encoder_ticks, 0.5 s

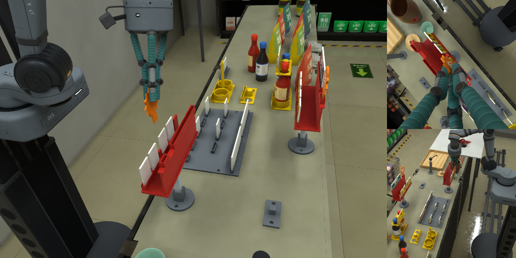R joints 12 -33 3 109 -43 90 -91, 474 -21 309, -1 -30 -95, -100 -1 1, 8. Torso joints 859. Base. Camera 763 -552 649, -28 75 -60, 95 29 -9
2186,1672,2087,3284,1557,3069,1018,8,859,0,0,2048

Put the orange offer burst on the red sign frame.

2274,1766,2170,3081,1504,3154,782,0,859,0,0,2048
